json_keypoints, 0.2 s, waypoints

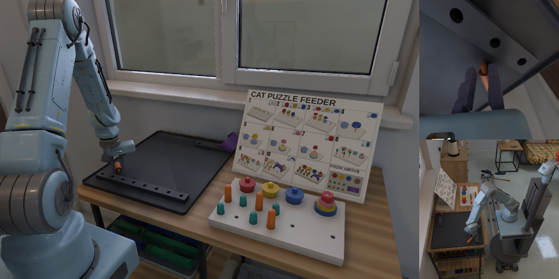R 435 193 33, -3 -2 -100, -74 67 1, 19. Base. Camera -156 -474 532, 81 39 -44, 42 -91 -3
{"arm": {"points": [438.6, 195.5, 153.4, 450.0, 179.8, 33.4, 420.9, 206.3, 33.6]}, "base": [0.0, 0.0, 0.000]}

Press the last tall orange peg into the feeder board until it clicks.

{"arm": {"points": [461.9, 222.7, 171.0, 456.8, 189.4, 54.1, 427.7, 215.8, 54.5]}, "base": [0.0, -0.1, 0.000]}
